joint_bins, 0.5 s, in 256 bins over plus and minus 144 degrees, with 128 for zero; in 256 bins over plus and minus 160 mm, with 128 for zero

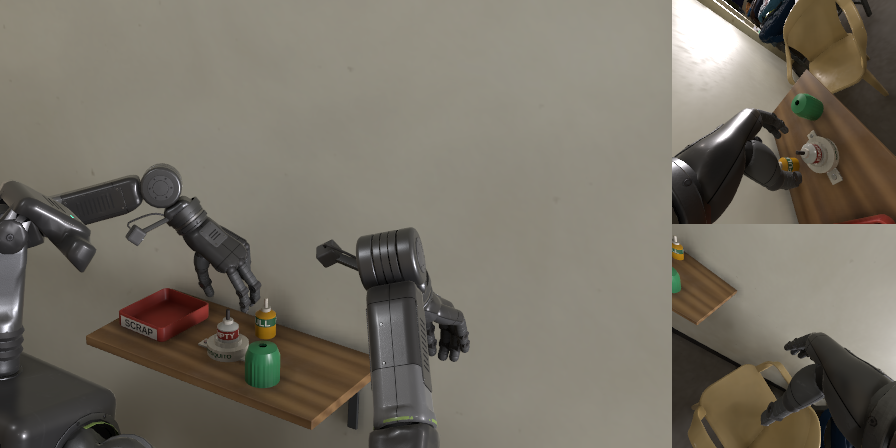R joints 138 79 -80 108 -86 100 -151, 410 -399 228, 0 0 -100, 100 0 0, 96, tips 15 -12 123, 21 106 124, 4 106 125, -13 107 122, -28 104 102. L joints 110 31 -82 76 110 -67 -48, 609 74 109, 29 1 -96, -3 100 0, 64, tips 15 -7 125, 24 -87 126, 6 -86 126, -10 -40 66, -22 -39 59. Torso joints 177. Base. Camera -732 -1006 962, 78 50 -38, 56 -83 4

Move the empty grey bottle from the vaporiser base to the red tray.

128 128 128 128 128 128 128 255 128 128 128 128 128 128 128 128 128 128 128 128 128 128 128 124 129 127 131 125 132 128 148 128 124 128 127 131 128 128 132 128 128 128 128 128 128 128 128 128 128 128
